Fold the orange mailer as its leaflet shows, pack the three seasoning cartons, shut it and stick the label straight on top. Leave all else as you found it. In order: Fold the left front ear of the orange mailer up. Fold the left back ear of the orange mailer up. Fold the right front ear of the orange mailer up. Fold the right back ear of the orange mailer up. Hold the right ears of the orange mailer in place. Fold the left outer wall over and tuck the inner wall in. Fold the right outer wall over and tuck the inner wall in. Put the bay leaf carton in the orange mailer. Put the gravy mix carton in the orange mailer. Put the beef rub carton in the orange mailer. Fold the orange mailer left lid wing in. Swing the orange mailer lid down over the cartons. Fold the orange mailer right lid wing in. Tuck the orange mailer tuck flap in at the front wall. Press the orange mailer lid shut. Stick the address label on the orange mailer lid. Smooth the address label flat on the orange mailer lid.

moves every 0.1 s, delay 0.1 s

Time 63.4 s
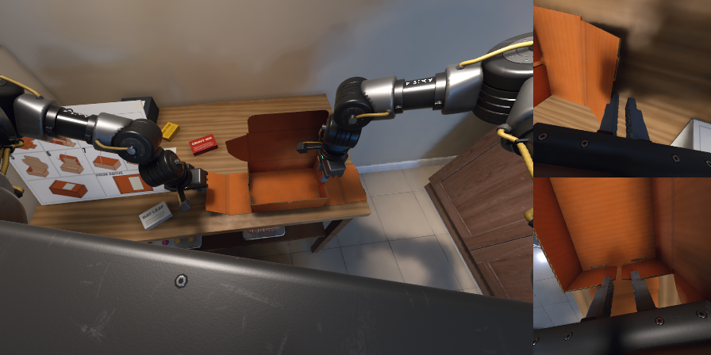C561 R541652343501600503485497599028e590551324 L445659335518595525402520495012e376565326 E508560

L530482507501499503500e543483530
L528480508503499506513
L528475510504498508500
L530473511505498509512
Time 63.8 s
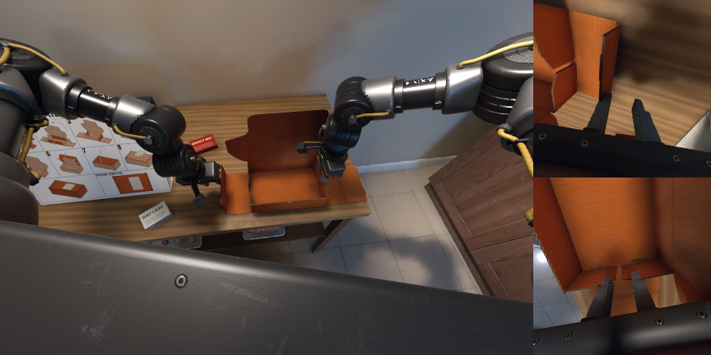C561 R541651342501600503485497599028e589550324 L455651337514595527401516495032e390559336 E508560

L535475513506497509500
L539481512506497509508e592467519
L544490513506497509500e600468510
L544500513506497508500e594477501
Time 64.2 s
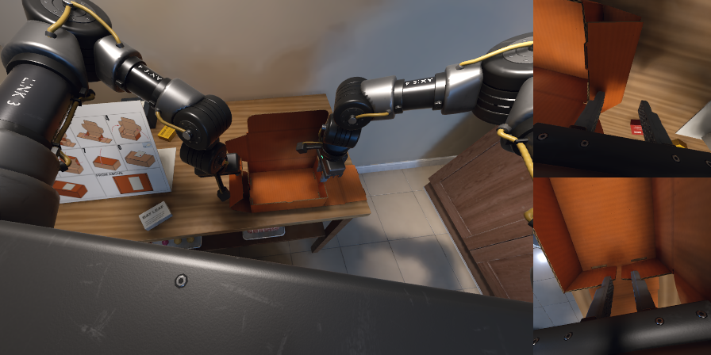C561 R541652342501600503485497599028e589551324 L468643340503594535400506493051e419548346 E508560

L541516512506498506500
L534528511505499503500
L521533508503499501500
L509531505502500500493
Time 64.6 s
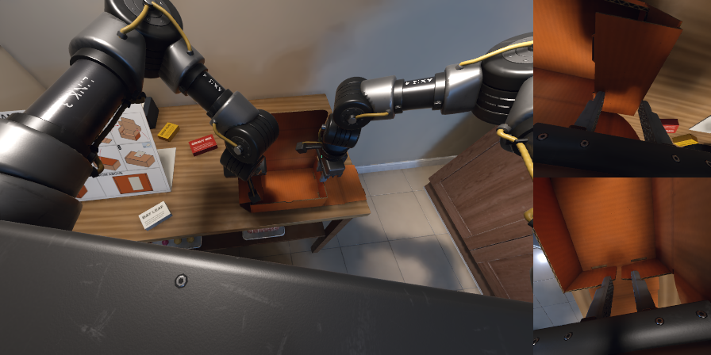C561 R540652343500600503485497599028e589551324 L481648343495591541400499491055e448546346 E508560

L505536504
L503544504498500496473
R502504506499500500500 L502504507498500500500 B500500500
R502504506499500500500 L501505506498500499513
